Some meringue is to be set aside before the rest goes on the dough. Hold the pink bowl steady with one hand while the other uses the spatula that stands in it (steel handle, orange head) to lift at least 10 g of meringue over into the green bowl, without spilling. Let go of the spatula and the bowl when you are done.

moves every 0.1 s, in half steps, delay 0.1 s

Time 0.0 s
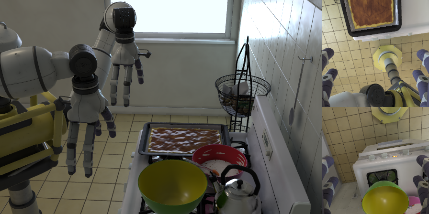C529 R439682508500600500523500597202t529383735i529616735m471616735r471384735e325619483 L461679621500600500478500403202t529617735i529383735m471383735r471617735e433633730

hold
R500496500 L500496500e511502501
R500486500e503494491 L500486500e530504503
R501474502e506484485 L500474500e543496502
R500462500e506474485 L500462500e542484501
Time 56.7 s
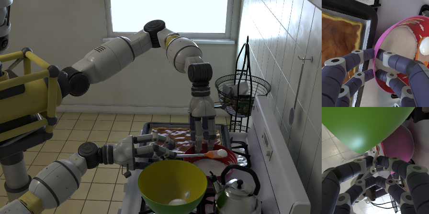C529 R508717552600499507499595530002t530487733i529515734m471509733r471491733e346734460 L546731577505594467513466407000t529510734i529489734m471489733r471513734e494641713

Ri502454474
Ri502454474
Ri502454474
Ri502454474
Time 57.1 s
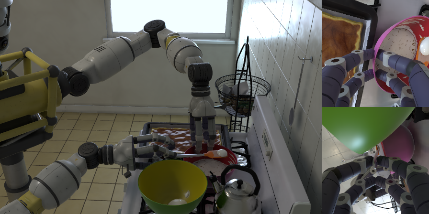C529 R508717552600499507499595530002t530487733i529515734m471509733r471491733e346734460 L546731577505594467513466407000t529510734i529489734m471489733r471513734e494641713

Ri502454474
Ri502454474
Ri502454474
Ri502454474
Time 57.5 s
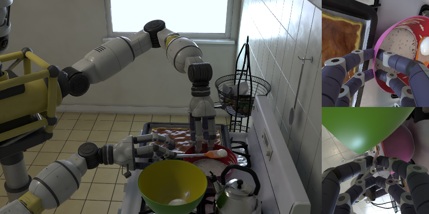C529 R508717552600499507499595530002t530487733i529515734m471509733r471491733e346734460 L546731577505594467513466407000t529510734i529489734m471489733r471513734e494641713

Ri502454474
Ri502454474
Ri502454474
R498498501i502454474
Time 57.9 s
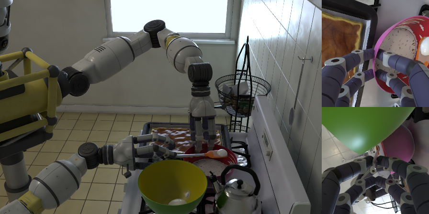C529 R508717552600499507499595530002t530487733i529515734m471509733r471491733e346734460 L546731577505594467513466407000t529510734i529489734m471489733r471513734e494641713

R498494501i502454474
R496488499i502454474
R491474497i502454474
R484462495501502502500i502454474
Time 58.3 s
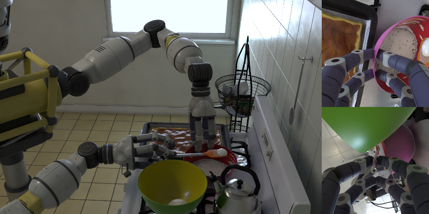C529 R508716552600499507499595530002t530487733i529515734m471509733r471491733e346734459 L546731577505594467513466407000t529510734i529489734m471489733r471513734e494641713

R475450487i502454474
R465446482501504502500i502454474
R454448471500506500500i502454474
R446454463498508501500i502454474
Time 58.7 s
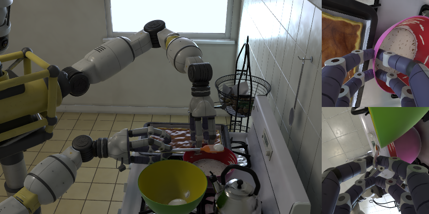C529 R503707550600500505498595530002t530487733i529515734m471509733r471491733e346728455 L546731577505594466513466407000t529510734i529489734m471489733r471513734e494641713

R435464452498508501500i502454474
R429472446500510500500i502454474
R423480439499512498500i502454474
R423486439500512500500i502454474
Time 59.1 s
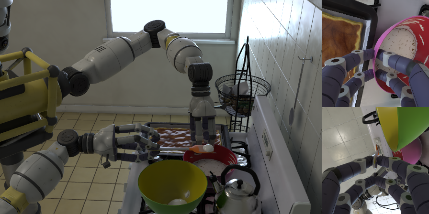C529 R490699541600501500499595530002t530487733i529515734m471509733r471491733e340725446 L546731577505594466513466407000t529510734i529489734m471489733r471513734e494641713

R425496441500514500500i502454474
R425502439501514502500i502454474
R426508443501514504500i502454474
R434510446500514506500i502454474
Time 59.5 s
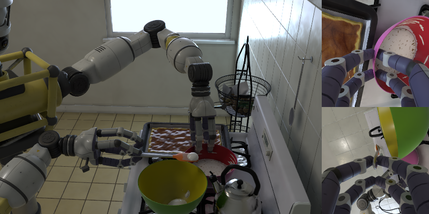C529 R473698528600502492500595530002t530487733i529515734m471509733r471491733e330726437 L546731577505594466513466407000t529510734i529489734m471489733r471513734e494641713

R449512456499512511500i502454474
R465512463499510517500i502454474
R487508475502508525500i502454474
R503504484502506531500i502454474
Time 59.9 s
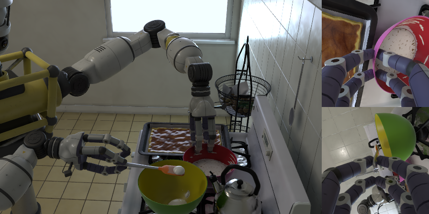C529 R462700518598510485495595530003t530487733i529515734m471509733r471491733e323725432 L546731577505594466513466407000t529510734i529489734m471489733r471513734e494641713

R517496494501502535500i502454474
R525488498502502537500i502454474
R531476498502502537500i502454474
R535470497503500535500i502454474
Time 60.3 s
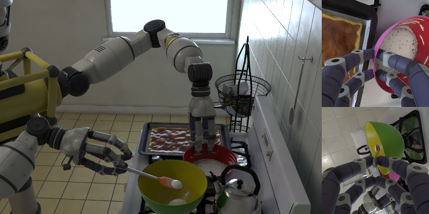C529 R464701516593533484474591532002t530487733i529515734m471509733r471491733e331712432 L546731577505594467513466407000t529510734i529489734m471489733r471513734e494641712

R539464496503500535500i502454474e559422531
R542462494504500537500i502454474e561422539
R546462497503500535500i502454474
R547462495503500533500i502454474
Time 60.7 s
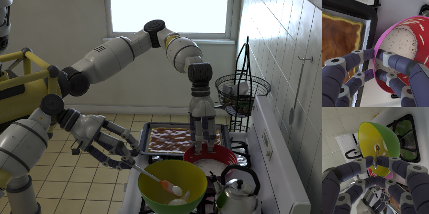C529 R472696515581557485450580534002t530487733i529515734m471509733r471491733e343696438 L546731577505594467513467407000t529510734i529489734m471489733r471513734e494641712

R547462495503502533500i503454474
R547464495502502531500i503454474
R541468497502500525500i503454474
R535474497500500519500i503454474e527434537
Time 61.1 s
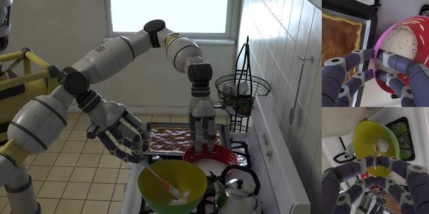C529 R481689515564576487432563536002t530487733i529515734m471509733r471491733e355679449 L546731577505594467513467407000t529510734i529489734m471489733r471513734e494640712

R522484497499502511500i503454474e514444523 Li499550466m499545472r499454473
R514488497499502504500i503454474e503456509
R505498496i503453474e497482499
Ri503453474
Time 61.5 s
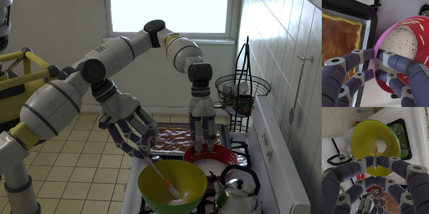C529 R485686515553584488424553536002t530487733i529515734m471509733r471491733e360667456 L546731577505594467513466407000t529510734i529489734m471489733r471513734e494641712

Ri503454474
Ri503453474
R502500499i503453474
Ri503453474
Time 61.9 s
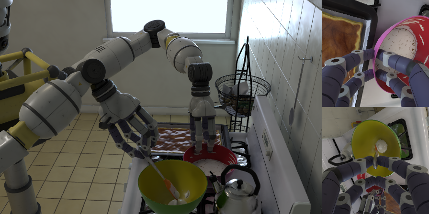C529 R486685514554583488425555536002t530487733i529515734m471509733r471491733e359666455 L546731577505594467513466407000t529510734i529489734m471489733r471513734e493641713

R496494499499500498500i503453474
R489486499498498494500i503453474
R480470498498496488500i503453474
R472456497499496485500i503453474
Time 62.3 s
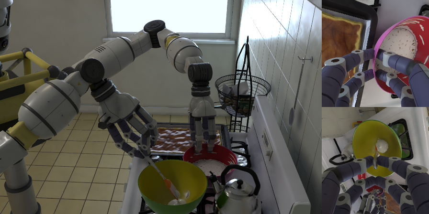C529 R485684514556582487425556536002t530487733i529515734m471509733r471491733e358666454 L546731577505594467513466407000t529510734i529489734m471489733r471513734e493641713

R465450497499494484500i503453474
R466452499499494484500i503453474
R476464497500496487500i503453474
R484476497502498493500i503453474
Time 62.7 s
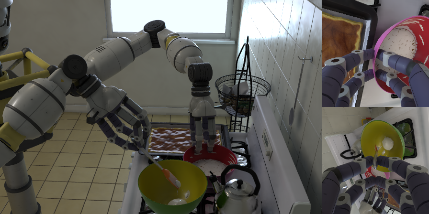C529 R479674514566574488432565532002t530487733i529515734m471509733r471491733e352666447 L546731577505594466513466407000t529510734i529489734m471489733r471513734e494641713

R493490498501498497500i503453474
Ri503453474
Ri503453474
Ri503453474
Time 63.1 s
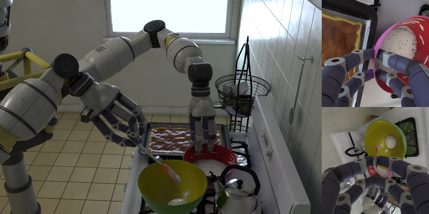C529 R477671513569572490434568532002t530487733i529515734m471509733r471491733e350666444 L546731577505594467513466407000t529510734i529489734m471489733r471513734e493641713

Ri503453474
Ri503453474
Ri503453474
Ri503453474
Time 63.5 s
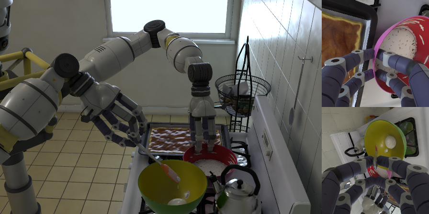C529 R477671513568572490433567532002t530487733i529515734m471509733r471491733e350666444 L546731577505594467513466407000t529510734i529489734m471489733r471513734e493641713

Ri503453474
Ri503453474
Ri503453474
Ri503453474
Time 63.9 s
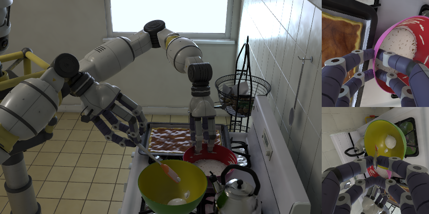C529 R477671513568572490433567532002t530487733i529515734m471509733r471491733e350666444 L546731577505594467513466407000t529510734i529489734m471489733r471513734e493641713

Ri503453474
Ri503453474
Ri503453474
Ri503453474
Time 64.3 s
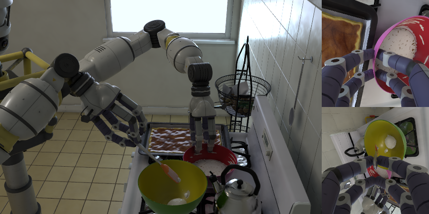C529 R477671513568572490433567532002t530487733i529515734m471509733r471491733e350666444 L546731577505594467513466407000t529510734i529489734m471489733r471513734e493641713

Ri503453474
Ri503453474
Ri503453474
Ri503453474
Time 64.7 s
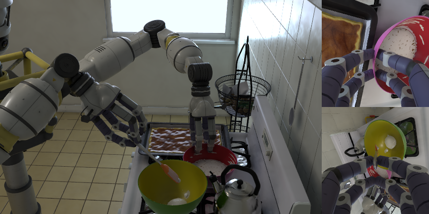C529 R477671513568572490433567532002t530487733i529515734m471509733r471491733e350666444 L546731577505594467513466407000t529510734i529489734m471489733r471513734e493641713

Ri503453474
Ri503453474
Ri503453474
Ri503453474
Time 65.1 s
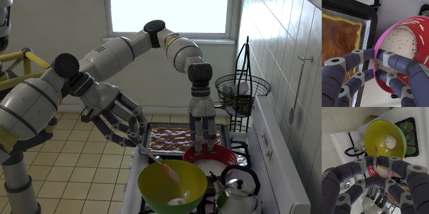C529 R477671513568572490433567532002t530487733i529515734m471509733r471491733e350666444 L546731577505594467513466407000t529510734i529489734m471489733r471513734e493641713

Ri503453474
Ri503453474
Ri503453474
Ri503453474
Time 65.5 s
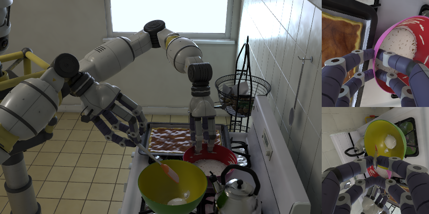C529 R477671513568572490433567532002t530487733i529515734m471509733r471491733e350666444 L546731577505594467513466407000t529510734i529489734m471489733r471513734e493641713

Ri503453474
Ri503453474
Ri503453474
Ri503453474
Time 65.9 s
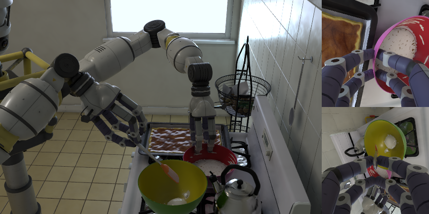C529 R477671513568572490433567532002t530487733i529515734m471509733r471491733e350666444 L546731577505594467513466407000t529510734i529489734m471489733r471513734e493641713

Ri503453474
R504500501i503453474
R511504501500502506500i503453474
R524512503500504513500i503453474
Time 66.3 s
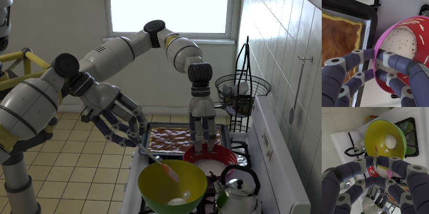C529 R477671513568572490433567532002t530487733i529515734m471509733r471491733e351666445 L546731577505594467513466407000t529510734i529489734m471489733r471513734e493641713

R537518504500506519500i503453474
R542522505501508521500i503453474
R533516504501506516500i503453474
R518506503501504508500i503453474
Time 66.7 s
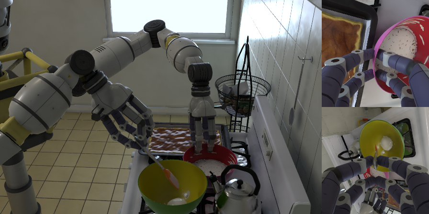C529 R484675514558581488426558535002t530487733i529515734m471509733r471491733e357662453 L546731577505594467513467407000t529510734i529489734m471489733r471513734e494641712

R502490499497502499500i503453474
R492474501497500492500i503453474
R485458507497498486500i503453474
R486452515497498480500i503453474
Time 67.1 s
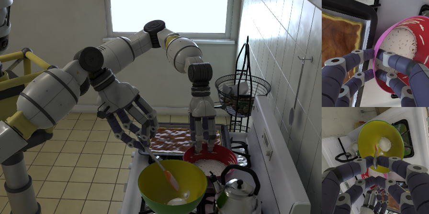C529 R485674514555582487425556536002t530487733i529515734m471509733r471491733e359659457 L546731577505594467513466407000t529510734i529489734m471489733r471513734e494641712

R491460528498496475500i503453474
R502478544499492473500i503453474
R516500554498490469500i503453474
R529518562501488470500i503453474
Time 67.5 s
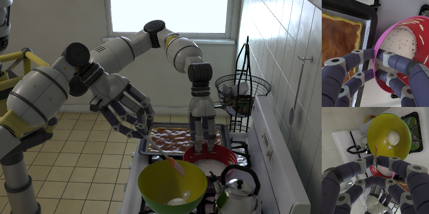C529 R484665520568572488434568533002t530487733i529515734m471509733r471491733e356660453 L546731577505594466513466407000t529510734i529489734m471489733r471513734e494641713

R539530567501486472500i503453474
R548534568501484478500i503453473
R556542568501484485500i503453473
R561542564501484491500i503453473
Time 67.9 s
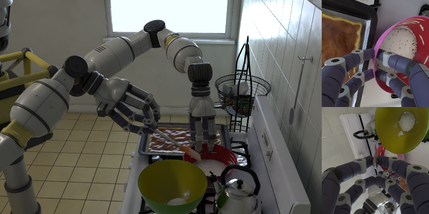C529 R492670534581558494445579527002t530487733i529515734m471509733r471491733e358669453 L546731577505594467513466407000t529510734i529489734m471489733r471513734e494641712

R563548563502484493500i503453474e527544535
R558554554501486496500i503453474e525546536
R548566543501490497500i503453473
R538574532501492497500i503453473e509528514
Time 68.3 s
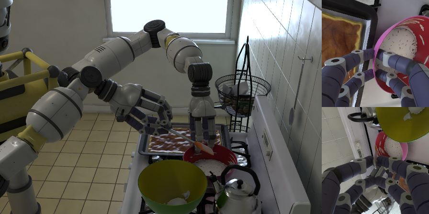C529 R505679547583555502446581522002t530487733i529515734m471509733r471491733e364676461 L546731577505594467513466407000t529510734i529489734m471489733r471513734e494641712

R526586521i503453473e499508498
R521586512500498500500i503453474e496510495
R515586508i503453474e501534504
R515584506i503453473e502542506
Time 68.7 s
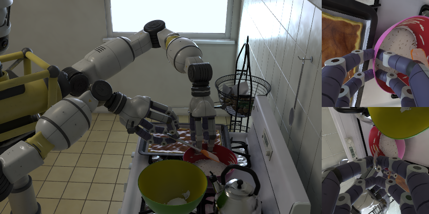C529 R511695552584555505446581521002t530487733i529515734m471509733r471491733e365679463 L546731577505594467513466407000t529510734i529489734m471489733r471513734e494641713

R512576504i503453473e497520497
R511564503i503453473e496496493
R509552501501500497500i503453474e496500493
R506542498i503453474e496510495
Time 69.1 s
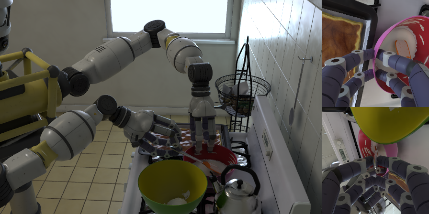C529 R514711553583555505445581521002t530487733i529515734m471509733r471491733e365684464 L546731577505594467513466407000t529510734i529489734m471489733r471513734e494641713

R503530497i503453473e497520499
R502514499i503453473e497512499
Ri503453473e501504502
Ri503453473
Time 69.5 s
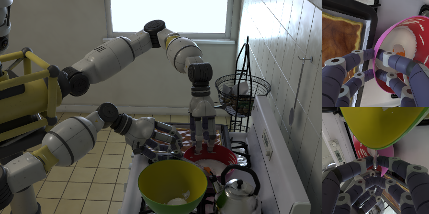C529 R515717553584554505446582521002t530487733i529515734m471509733r471491733e365687463 L546731577505594467513466407000t529510734i529489734m471489733r471513734e494641713

Ri503453473
Ri504453473
Ri504453473
Ri504453473
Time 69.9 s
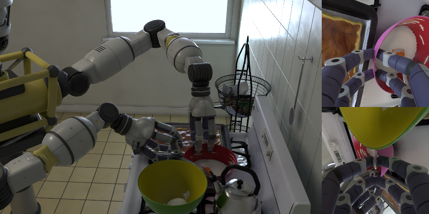C529 R515717553584554505446581521002t530487733i529515734m471509733r471491733e365687463 L546731577505594467513466407000t529510734i529489734m471489733r471513734e494641713

Rt499529484i503461480m500461477r500538478
Rt500511495i501484494m500484493r500515493
Rt500499500i500501500m500501500r500499500
Rt500497500i500503500m500503500r500497500
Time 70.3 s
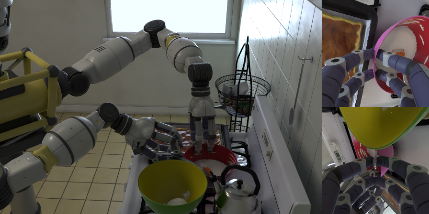C529 R515717553584554505446581521003t529486733i529515734m471509733r471490733e365687463 L546731577505594467513466407000t529510734i529489734m471489733r471513734e494641713

Rt500496500i500505500m500504500r500496500
Rt500485500i500514500m500517500r500484500
Ri500515500
Rt500491501i500510501m500514501r500487501
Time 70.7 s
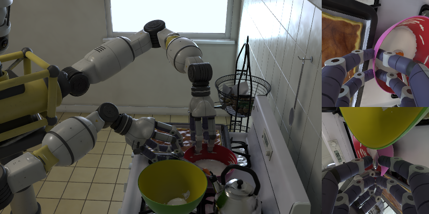C529 R515717553584554505446581521016t530479734i529521734m471515734r471484734e365687463 L546731577505594467513466407000t529510734i529489734m471489733r471513734e494641713

Ri500502501
Rt500501500i500499500
Rt500501500
R496498499
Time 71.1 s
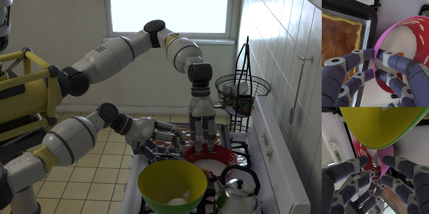C529 R515717553584554505446581521035t530470735i529530735m471529735r471472734e365687463 L546731577505594467513466407000t529510734i529489734m471489733r471513734e494641713

R489492499
R477482501
R468472504
R458460508 L502500499
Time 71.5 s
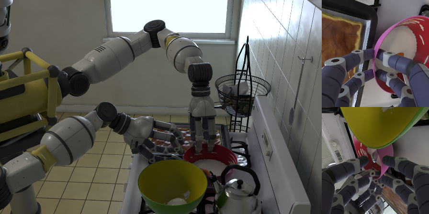C529 R513716553584554505446582521033t530471735i529530734m471529735r471471734e364686462 L546731577505594467513466407000t529510734i529489734m471489733r471513734e493641713

R451450506 L506500498500498500500
R449436504 L512500498500496500500
R450428502 L518498496500496500500
R450418502 L524498496500494500500
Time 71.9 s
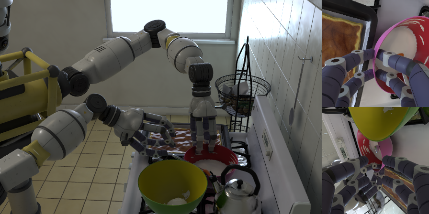C529 R503706554584554505447582521033t530471735i529530734m471529735r471471734e361681458 L547731577505594467514466407000t529510734i529489734m471489733r471512734e494641712

R451412499 L526500496500494500500
R455416498 L526500496499492498500
R462428500 L522500497
R473446503 L518500498499494498500
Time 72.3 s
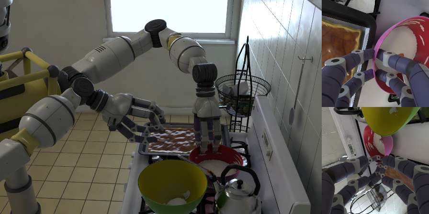C529 R493689554584554505446582521033t530471735i529530734m471529735r471471734e359671454 L551731576505594467517466407000t529510734i529489734m471489733r471512734e495639709

R484466501 L512498498t501471485i499542474m499538479r499462480
R491484499 Lt500489495i500517492m500515494r500485494
R497494499 L502500499t500501500i500499500m500499500r500501500
Lt500503500i500497500m500497500r500502500
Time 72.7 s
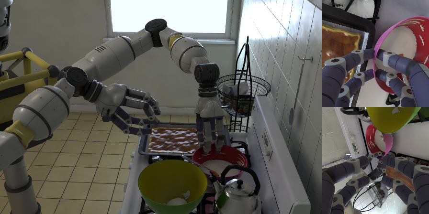C529 R489681554584554505446581521033t530471735i529530734m471529735r471471734e358665453 L554731576506594467519466408000t529511734i529488734m471489734r471513734e496638708

L500500500t500505500i500496500m500496500r500504500
Lt500516500i500485500m500485500r500515500
Lt500517500i500481500m500481500r500520500
Lt500512500i500487500m500487500r500512500
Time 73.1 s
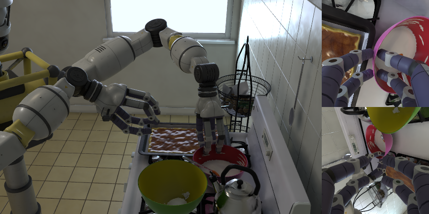C529 R489681554584554505446581521033t530471735i529530734m471529735r471471734e358665453 L554730576507594467519466408010t529518735i529482734m471483734r471518734e495638708

Li500496500m500495500r500504500
Lt501500500r500498500
Lm500501500
L499494503
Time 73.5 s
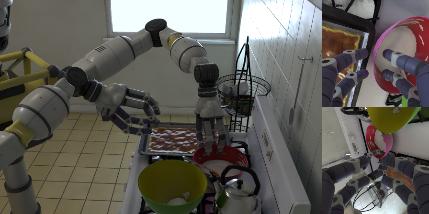C529 R489681554584554505446581521033t530471735i529530734m471529735r471471734e358665453 L554731576507594467519466408035t529530735i529470734m471470734r471530734e495638708

L499488504
L499476509
L498464513
L497450516
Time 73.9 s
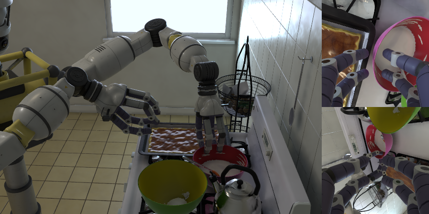C529 R489681554584554505446581521033t530471735i529530734m471529735r471471734e358665453 L554728577507594466520466408034t530530735i529471734m471470734r471529734e495638710

L496440520
L495430523
L493424523
L495412523
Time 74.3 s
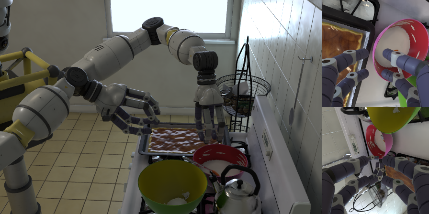C529 R489681554584554505446581521033t530471735i529530734m471529735r471471734e358665453 L553716581508594466519465408034t530530735i529471734m471470734r471529734e491637713

L495408523
L497414522
L496428518
L498448513
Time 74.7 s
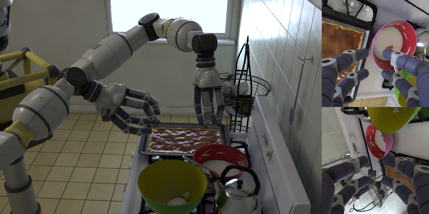C529 R489681554584554505446582521033t530471735i529530734m471529735r471471734e358665453 L552698585508594466519465408034t530530735i529471734m471470734r471529734e487632716

L500466506
L501484502
hold
hold
